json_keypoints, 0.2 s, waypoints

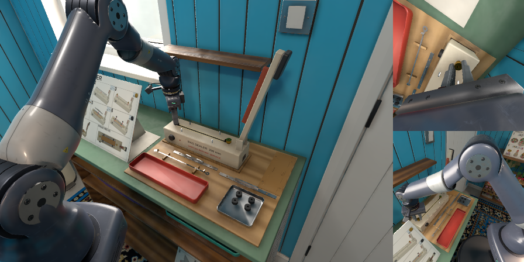R 598 -188 104, 0 0 -100, 97 24 0, 18. Base. Camera -168 -311 600, 81 4 -59, 1 -100 -6
{"arm": {"points": [598.5, -187.5, 223.6, 580.0, -192.4, 103.6, 616.9, -183.2, 103.6]}, "base": [0.0, 0.0, 0.000]}

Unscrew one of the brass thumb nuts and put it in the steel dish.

{"arm": {"points": [598.9, -188.3, 224.6, 584.8, -199.9, 104.6, 612.7, -177.0, 104.5]}}
